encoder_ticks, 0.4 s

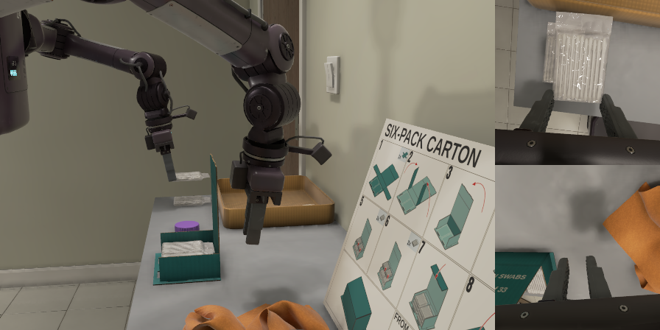R joints 104 39 -122 87 -65 24 -40, 510 -204 110, -13 17 -98, -4 -99 -17, 21. L joints 100 85 -116 115 -66 -11 -62, 409 383 89, 18 -1 -98, -1 -100 1, 56. Torso joints 745. Base. Camera 359 -986 373, 18 97 -19, 98 -19 -2
3226,2488,661,3036,1314,2318,1595,21,3190,3013,724,3362,1301,1926,1337,56,745,0,0,2048

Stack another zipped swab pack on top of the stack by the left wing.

3226,2488,662,3037,1313,2318,1596,21,3199,2887,715,3479,1276,1878,1567,51,745,0,0,2048
